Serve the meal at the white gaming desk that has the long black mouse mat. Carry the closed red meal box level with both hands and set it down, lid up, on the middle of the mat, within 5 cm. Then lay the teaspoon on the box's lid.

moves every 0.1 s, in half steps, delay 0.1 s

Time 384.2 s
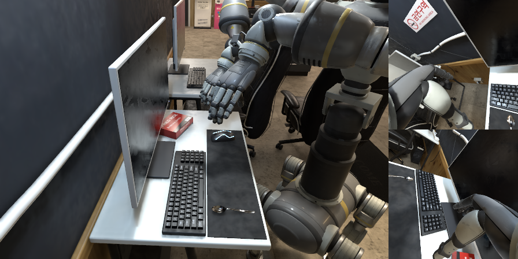C532 R527599462500600500426500433080t513490603i518589604m503590605r489590602l476588586e550494527 L523565373500600500574500567081t513510603i518411604m503411605r489410602l476412586e607529345

hold
Lt506497501i500497499m500499500
Lt531478501i501492497m500492499r500497499
Lt549452489i503479488m500481496r499490496l498496498
Lt543430472i504473481m500470487r497477487l495492494
Lt510425460i504477481m500471483r496474483l492487488
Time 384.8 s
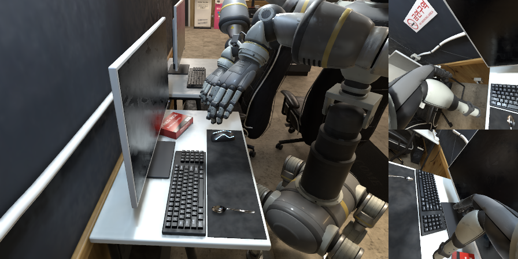C532 R527599462500600500426500433080t513490603i518589604m503590605r489590602l476588586e550494527 L523565373500600500574500567071t553481601i519398598m503397603r489403600l476411585e607529345

Lt488446469i502486486m500484489r497483488l492488488
Li501495494m500492493r499492493
Lt489489493m500496496r499495495
Lt493495498i500499499
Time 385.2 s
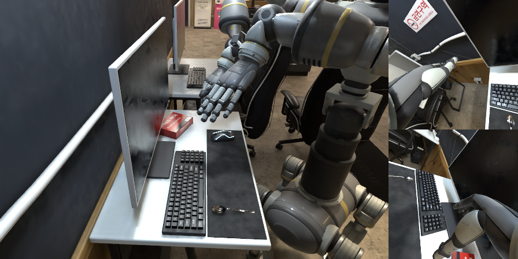C532 R527599462500600500426500433080t513490603i518589604m503590605r489590602l476588586e550494527 L523565373500600500574500567026t552416564i522381583m503374589r486382585l468400575e607529345

Rt504503501i501503499m500501500 Li500499499
Rt524517502i503513494m500509499r499504499 Ll499497496
Rt545545492i507524485m501524493r497514494l496504497 Li500499499l499498497
Rt542570475i509528478m501533485r494524487l491507494 Li500499499
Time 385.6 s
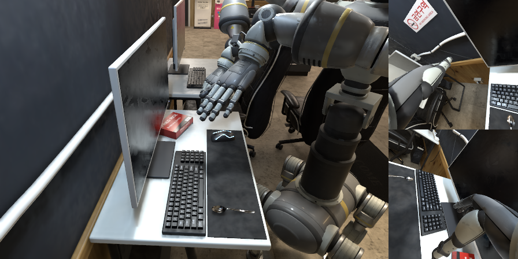C532 R527599462500600500426500433080t527498605i520597601m503595605r489592602l476588586e550494527 L523565373500600500574500567024t547413563i522380583m503372586r485378582l467399574e607529345

Rt525564469i508520482m501529482r493525483l488513489
Rt503543476m501518485r494520482l488512488 Li500499499
Rt496520487i502505493m501509490r497512488l490508490 Li500499499
Rt495509495l494505493
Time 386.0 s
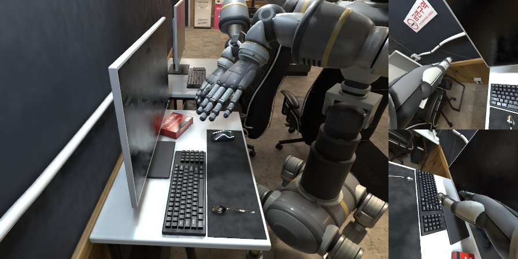C532 R527599462500600500426500433044t562568576i528620581m505629586r481621583l463599576e550494527 L523565373500600500574500567025t546413563i522379582m503372586r485378582l467399575e607529345

Rr500499501l497502496
R497504502500504503500i500499501m500498503r501494507l499500500 L503504508506500501500
R491508507500510503500i500497503m500494507r501491510l501496504 L506508518512500503500
R485514514499518506500i499495505m500491509r501490510l501494506 L512516531521498504500
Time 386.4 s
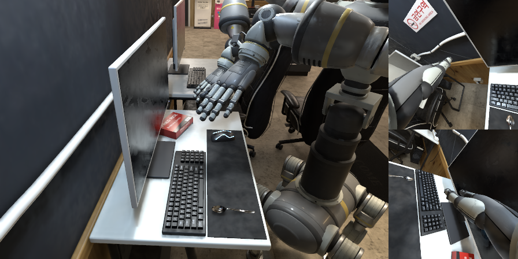C532 R527600463499600500425499434039t558573573i528619583m505630584r481620583l459601572e550495528 L524565375500600503574499567025t546413563i522379581m503372586r485378582l467399575e608530344

R479520519499524508500i499495505m500491508r500495505l502493507 L516520543529498505500
R476524521499528511500i499495504m500491508r500496503l501497503 L519524551534498504500
R473524524499530511500i499496503m500495504r500496503l501497503 L520526552536496505500
R473526524499530511500i501505495m500499502r500500499l500501499 L522528554536496505500
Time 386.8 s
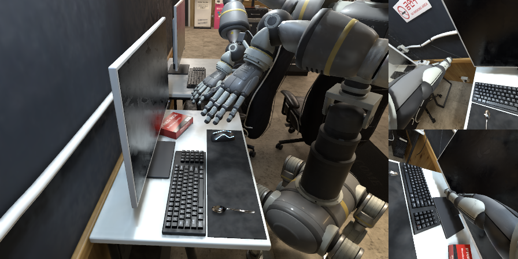C532 R522604467493600499414493449028t558573573i527610592m505619595r482612591l461595579e549503531 L527570385496597524573487567025t547413563i522379581m503372586r485378582l467399575e610538342

R474526525499530511500t499501500i501505495m500497503r501497502l500499500 L520526552538498506500
R474526525499530511500t497502499i501502498m500492506r501493505l501497502 L520526552538498506500
R473524524500530513500t496503499i499496503m500487508r502488508l502494504 L522528554536498505500
R474526522501530512500i499496503m500489506r501487507l502492505 L520530555535498506500
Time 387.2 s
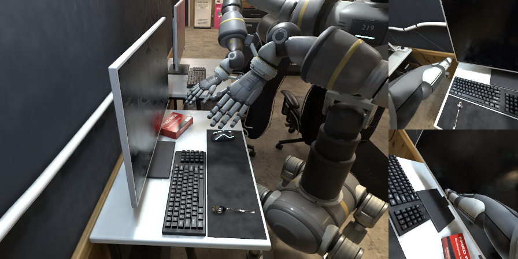C532 R516609472485599501406486469024t556575572i527609592m505613600r483607595l462593580e547513533 L531575397491587549573473563025t547413563i522379581m503372586r485378582l467399575e614549341

R473526524500530510500t496503499i500499500m500491504r501490505l502493504 L520528555536496507500
R473526524499530511500t503498501i501503497m500509494r499509494l499503498 L520528552538496506500
R473526524499530511500i501504496 L520528552536498505500
R474526522499530511500 L520530555536498505500
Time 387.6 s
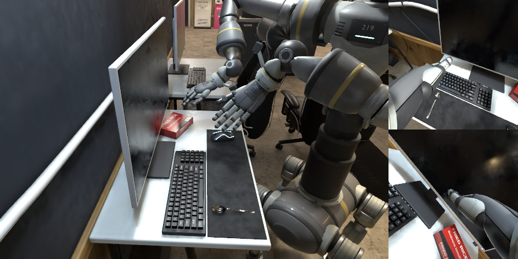C532 R510615477477597504403478491018t555576572i526605596m505610602r483602597l463588583e546523534 L535581409486570570573460555025t547413563i522379581m503372586r485378582l467399575e619561342

R473526524499532511500i500504496 L519530557536498507500e529572521
R473526524500532513500i500503497 L520530555536498507500
R472524522500530513500i500503497r500501500 L521528557536498505500
R473524521499530511500 L520528555536496505500
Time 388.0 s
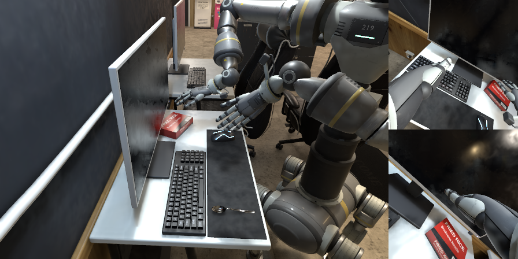C532 R503620482471595510406470514024t558574573i526606595m505616598r483609593l462592581e544533533 L539586422482549585575450544025t547413563i522379581m503372586r485378582l467399575e625576347

R473526521499530511500 L521530557536496507500
R474526522500528510500 L520530555535498506500
R474522522500528510500 L519528554535498506500
R478518517500524510500 L516524546529498505500
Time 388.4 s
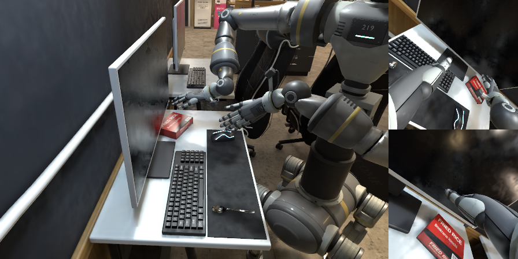C532 R498625487466593516413463533024t558574573i526606595m505616598r483610593l462592581e544543531 L543591434478524595576444532025t547413563i522379581m503372586r485378582l467399575e633589354

R484514512501518507500 L513520533522498503500
R492508506500510503500 L508510519512498503500
R497504502
L501500502502500499500
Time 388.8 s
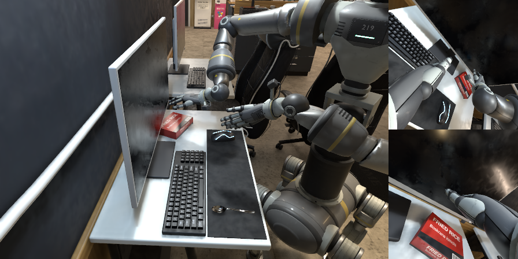C532 R495628489465592519419460543024t558574573i526606595m505616598r483610593l462592581e544547530 L546594441476510597577442525025t547413563i522379581m503372586r485378582l467399575e637594358

hold
hold
hold
hold
Re509512505
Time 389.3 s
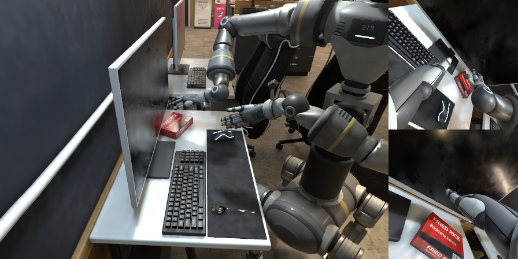C532 R495628489465592519419460543024t558574573i526606595m505616598r483610593l462592581e544547530 L546594440476510597577441525025t547413563i522379581m503372586r485378582l467399575e636594358

hold
Re515516509
Re519520511
Re521524511
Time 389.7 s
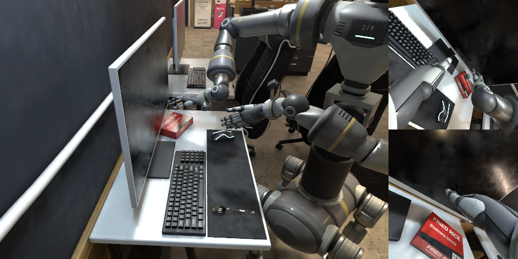C532 R495628489465592519419460543024t558574573i526606595m505616598r483610593l462592581e547550532 L546594440476510597577441525025t547413563i522379581m503372586r485378582l467399575e636594358

Re521524511
Re527530512
Re533536513
Re540544512
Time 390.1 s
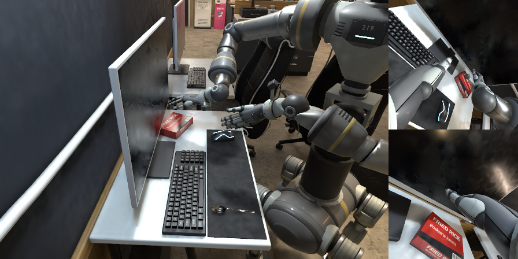C532 R495628489465592519419460543024t558574573i526606595m505616598r483610593l462592581e553556535 L546594440476510597577441525025t547413563i522379581m503372586r485378582l467399575e636594358

R500502500e547552512
Re552556508
Re556560504
Re560564499
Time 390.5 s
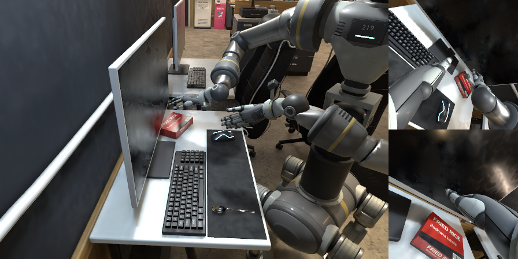C532 R494628489465592519419460543024t558574573i526606595m505616598r483610593l462592581e563568537 L546594440477510597577441525025t547413563i522379581m503372586r485378582l467399575e636594358

Re562566492
Re545548490
hold
hold
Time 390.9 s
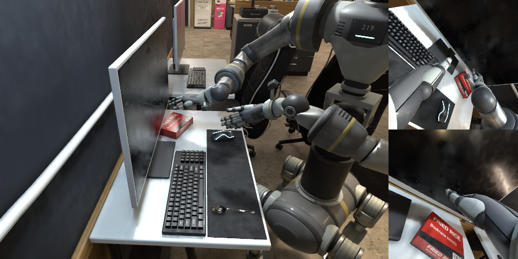C532 R495628489465592519419460543024t558574573i526606595m505616598r483610593l462592581e572577535 L546594440476510597577441525025t547413563i522379581m503372586r485378582l467399575e636594358

hold
R500502500e510512497 L500504500
R500514500e535548486 L500514500e498520501
R502532499e555580473 L500532500e497542502
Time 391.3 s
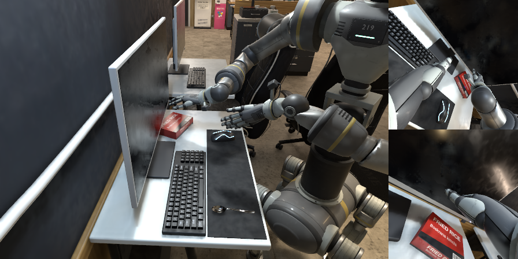C532 R494628490464591519419460543024t558574573i526606595m505616598r483610593l462592581e575581534 L546595440476510597577441525025t547413563i522379581m503372586r485378582l467399575e636595358

R502548499502500499500e562596462 L497546500502500499500e497560502
R500554500502500499500e560598453 L497554500502500499500e497566502
R501552502e551586455 L500554500502500499500e497566502
R501548502e542574457 L500548500e496564501
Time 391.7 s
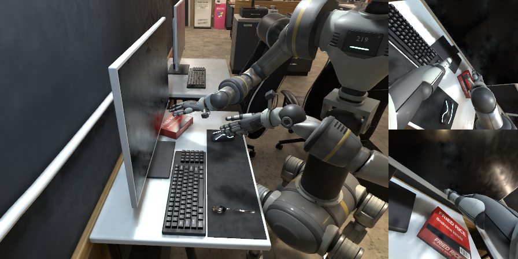C532 R495639490466592520419460543024t558574573i526606595m505616598r483610593l462592581e587601525 L545605440477510597576440524025t547413563i522379581m503372586r485378582l467399575e636609359

R500544500e535566460 L500542500e493562501
R500542500500500500500e534564459 L500542500e493562501
R500540500e532562457 L500540500e493562501
R499538498e530560454 L500538500e491562502
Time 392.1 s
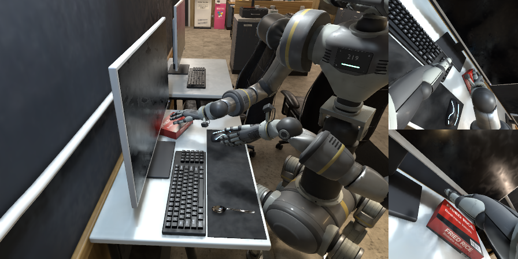C532 R495648490466592520419460543024t558574573i526606595m505616598r483610593l462592581e595615517 L545615440477509597576440524025t547413563i522379581m503372586r485378582l467399575e635622359

R499538498e534564443 L500536500e492562503
R499534498500500503500e537564436 L500532500498500501500e490560503
R499520498498500504500e532560437 L500520500e485554504
R499504498e524542443 L500506500497500502500e490530503
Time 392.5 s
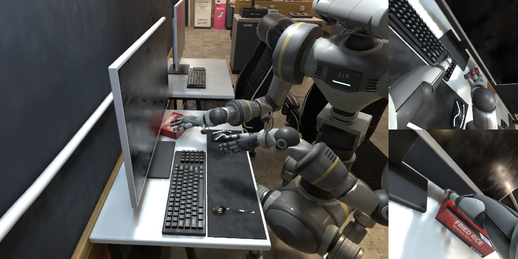C532 R495656490465592520419460543024t558574573i526606595m505616598r483610593l462592581e602628504 L546622440477510597576440525025t547413563i522379581m503372586r485378582l467399575e633635360

R499498498e513522465 L501498502
L502496503
R501504502500500500500
hold
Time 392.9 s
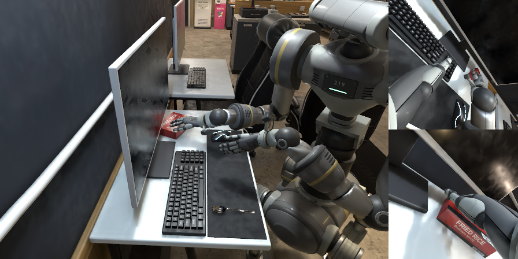C532 R495655490464591519419459543024t558574573i526606595m505616598r483610593l462592581e604631500 L546622441476511597577442525025t547413563i522379581m503372586r485378582l467399575e632636360

R497504502
R479508516e476492521
R455512527e456490532
R435512537
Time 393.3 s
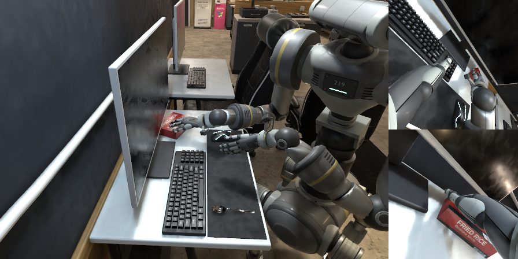C532 R491657491464591519419459543024t558574573i526606595m505616598r483610593l462592581e599629503 L546622440476511597577442525025t547413563i522379581m503372586r485378582l467399575e632636360

R429508542
R437504536
R454502526
R475500514
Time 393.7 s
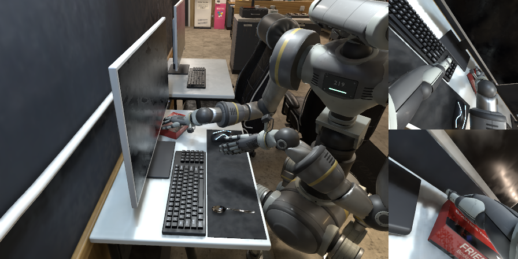C532 R478658499464591519419459543024t558574573i526606595m505616598r483610593l462592581e588629506 L546622441476511597577441525025t547413563i522379581m503372586r485378582l467399575e632636360

hold
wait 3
R502502499
hold
R502502499
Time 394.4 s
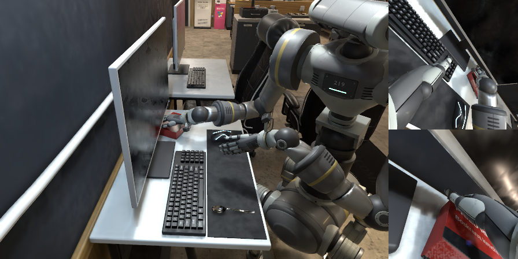C532 R476658500464591519419459543024t558574573i526606595m505616598r483610593l462592581e587629506 L546622441476511597577441525025t547413563i522379581m503372586r485378582l467399575e632636360

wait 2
R497502502i501507494m500499500l500499501
R486502508i501505495m500493504r501494503l501494504
R474504515i500501498m500490506r501488507l502493504
R475508514i500495502m500489506r501491505l502493503
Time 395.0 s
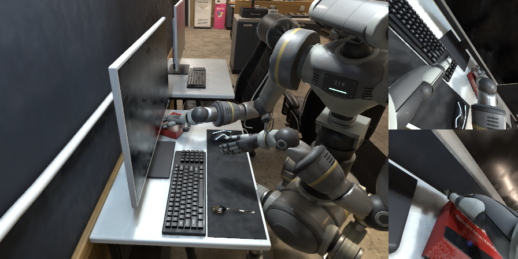C532 R474659501464591519419459543023t558574573i527609593m505612600r483606595l463589583e585629506 L546622440476511597577441525025t547413563i522379581m503372586r485378582l467399575e632636360

R485508507500498500500i499495502m500489505r501490505l502493503
R500506497500496500500i499494502m500490504r501490504l502492503
R509506493500494500500i499493502r501492503l500500501
R517506487499490498500i499490503l500501500e518490517
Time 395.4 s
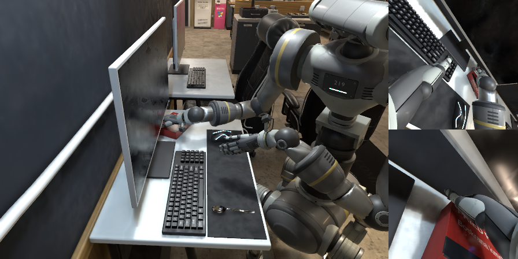C532 R472660502463591519419459541013t558574573i525600599m505599606r484594601l464583586e584628506 L546622441476511597577441525025t547413563i522379581m503372586r485378582l467399575e632636360

R525506483499486498500i501508495m500499500r500499500l501498501e524484522
R531504481499482498500t499500500i501509495m500496501r501495502l502494502
R534504479497478500500t499501500i501504498m500493502r501492503l502492503
R536504477497476500500t498501500i500495502m500490503r501489503l502491503
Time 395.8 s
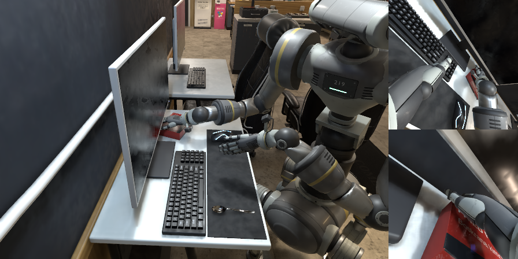C532 R477660499462591515414459532012t557574573i526604595m505595607r485593601l465582586e590624511 L546622441476511597577441525025t547413563i522379581m503372586r485378582l467399575e632635360

R537506476499478498500t498502499m500493502r501491502
R540508479499478498500t499500500i499491504m500489502r501491502l502493502
R541510481499478498500t502498500i499492503m500507498r500502499l501498501
R542510485496478498500m500510497r500504499l501498501
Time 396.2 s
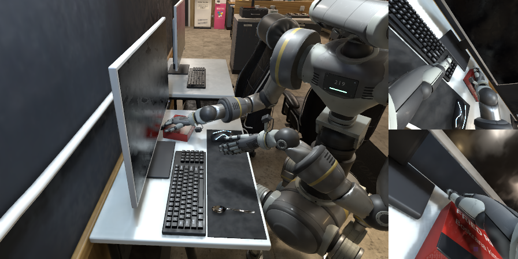C532 R484659494459591509411458517003t556575572i525596599m505588609r485587603l465578587e597619516 L546622440476510597577441525025t547413563i522379581m503372586r485378582l467399575e632635360

R542510485496478498500i499497501m500511497
R543508487498476497500i499496501m500504499r500501500l501496502
R540508487498476497500i499495502m500499500l501494502
R537506489498480497500l502493502
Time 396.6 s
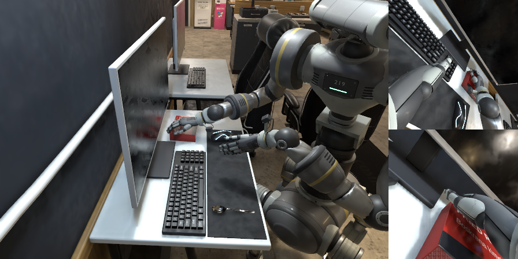C532 R492659491459591502409459502010t558573573i524594600m505599606r485592602l464581587e603612522 L546622440476511597577441525025t547413563i522379581m503372586r485378582l467399575e632635360

R533508490496484498500i500494502l502493502
R521508494496490498500r500499500l502493502
Ri500494502l503492502
Rr500499500
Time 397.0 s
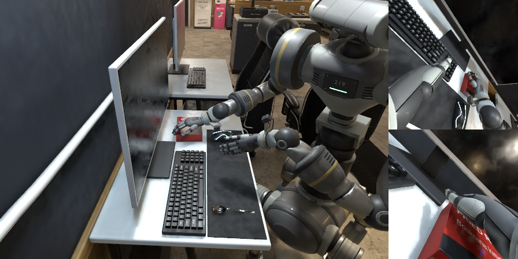C532 R497659490459591497409458493008t558573573i524592600m505597607r485592602l464580587e605609524 L546622440476511597577441525025t547413563i522379581m503372586r485378582l467399575e632635360

Rl503492503
R504508499i500499501m500504499r500503499l502495502 L498500501
R501500502i501506498m500511496r499510496l500501500 L495502509503502500500
R498490504i503514493m500517492r498515493l499508497 L489504521506502501500
R497482512496498498500i503518490m500517490r498516492l498510495 L485506529506500501500
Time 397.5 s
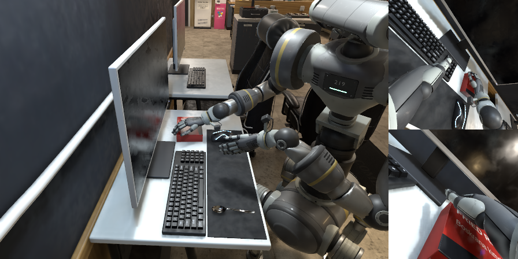C532 R497659490459591497409459493013t558573573i525595600m505604604r484597599l465580587e605607525 L545623442477509597577441524025t547413563i522379581m503372586r485378582l467399575e631636361

R500478526490498497500m500512493r498512493l497513493 L486508534506500501500
R507480548482496493500r499506496 L483506541508502501500
R512482567474494492500i500501499 L477510546510502500500
R514480577468492492500l499501499 L475512550510500500500
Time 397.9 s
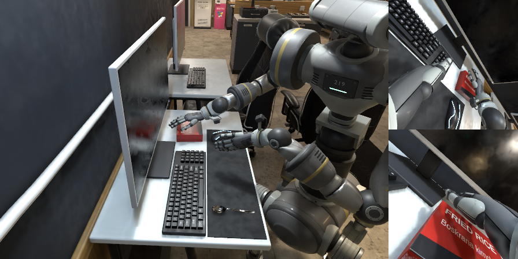C532 R497654497462592488408462495029t558573573i528611591m505619596r482611592l462594580e603594533 L541624450478504597578441520025t547413563i522379581m503372586r485378582l467399575e628637368

R515478582468490492500 L475512550510500500500
R514478583467490490500 L472512549510500500500e471498530
R512478584467492490500 L470516546510500500500e462490517
R512480584467492490500e451426515 L466522541508500501500e460486511
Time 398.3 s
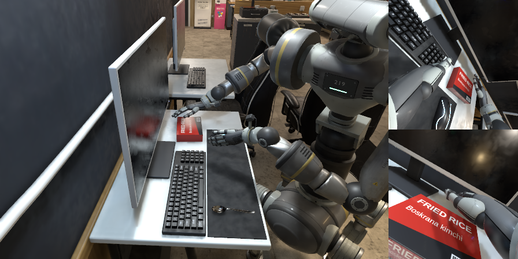C532 R501650513471588464406467497029t558573573i528610591m505619596r482612591l461594580e595571542 L535626460478496598578439515025t547413563i522379581m503372586r485378582l467399575e622636375

R511480580467492490500e458458508 L464526535507498502500e461484512
R509494564467494487500e458484502 L462528529504496502500e463484514
R503506546469496483500e454504500 L460530526504496502500
R497516532471496479500e450516498 L462532522504496502500
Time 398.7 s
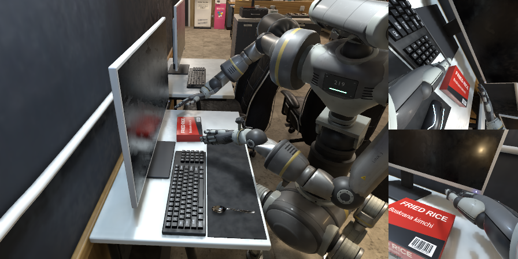C532 R503647528480579442403475499029t558573573i528610591m505619596r482612591l461594580e586565543 L527631467477492597579440514025t547413563i522379581m503372586r485378582l467399575e614633378

R493522523472498476500e451526495 L462530517504496502500
R491526517474500477500e455536494 L467526513501496502500
R491528515477500477500e455536492 L473522511500496500500
R492522509482500481500e461530492 L480518510501496502500
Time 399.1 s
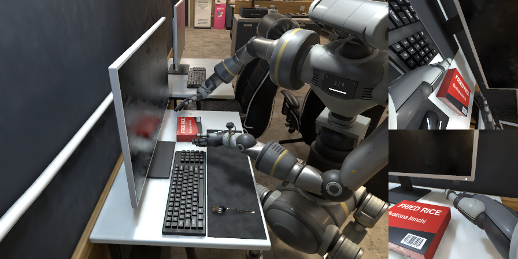C532 R502651532493568427400492501029t558573573i528610591m505619596r482612591l461594580e576572541 L520637471475489596579441514025t547413563i522379581m503372586r485378582l467399575e610631383

R495516506487500487500e474522492 L485514507
Re485510497 L491510502
hold
hold
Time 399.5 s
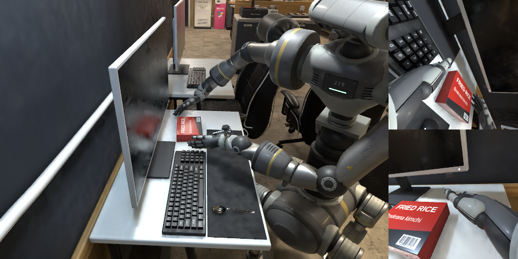C532 R501654533499563422400500501029t558573573i528610591m505619596r482612591l461594580e572575540 L517640472473488596579441515025t547413563i522379581m503372586r485378582l467399575e608630385

hold
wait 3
R498498501
hold
hold
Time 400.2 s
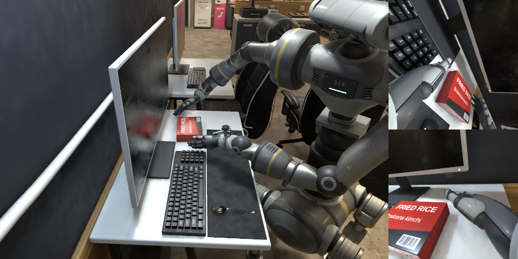C532 R501654533499563422400500502029t558573573i528610591m505619596r482612591l461594580e572574540 L517640472473488596579441515025t547413563i522379581m503372586r485378582l467399575e608630385

hold
Rt501498502i499499501m500499500
Rt505482513i496495505m499495503r501499501
Rt495454527i493487509m499486506r503493505l503499501
Rt468431530i492485510m499481508r505486508l508497504
Rt456436519i494484509m499477506r506485508l510495505
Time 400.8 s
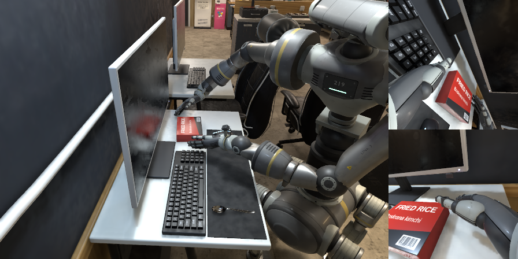C532 R501654533499563422400500502056t554533598i521600599m504606602r485605596l464593581e572574540 L517640472473488596579441515025t547413563i522379581m503372586r485378582l467399575e608630385

Rt463458506r504487506l510495505
Rt481478498r502491503l508496503
Rt491491497
Rt494496498m500499500
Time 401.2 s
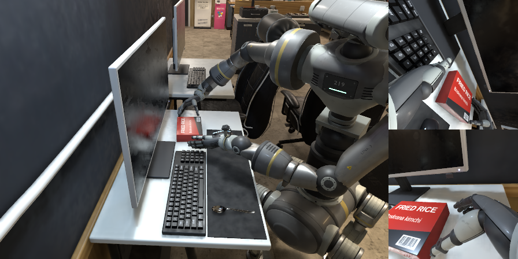C532 R501654533499563422400500502080t517491604i518590604m503590605r489591602l475587586e572574540 L517640472473488596579441515025t547413563i522379581m503372586r485378582l467399575e608630385

R502504493t495506500i500493501m500496500r501496500l502498501 L500500503
R505510481t497508501i500491501m500495500r501494500l501496502 L499500508
R506510472m500495500l501496502 L500500513
R504506472500498500500t500503501m500495500r500495500l500497501 L501500514
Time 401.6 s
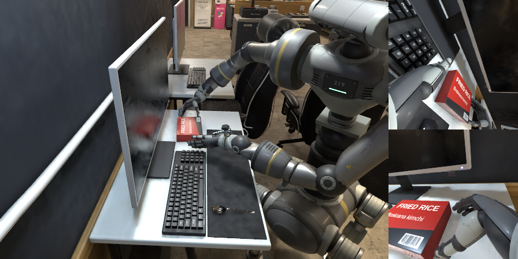C532 R502655530499563422400500502074t512497604i518581605m503586605r490585602l477582589e574574540 L517640474473488596579441515025t547413563i522379581m503372586r485378582l467399575e608630386

R500502474i500499500m500499500r500496500 L500502513
R500500474500498500500m500496500 L500502513498498501500
R500500474 L500500513
R500500474500498500500 L500500510
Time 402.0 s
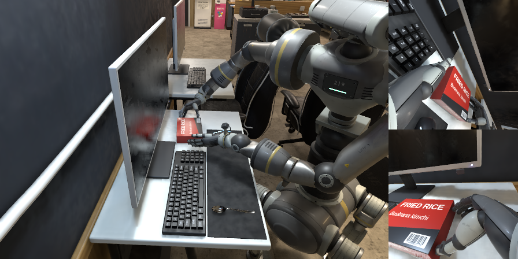C532 R502655525500563422400500500070t512498605i518581605m503581605r490581602l477579590e575573541 L517640476473489596579441516025t547413563i522379581m503372586r485378582l467399575e609631390

R499500476500496500500 L499500508
R499500476i500499501 L499502508
R500500474 L500500510
R500500474499498498500 L500500510
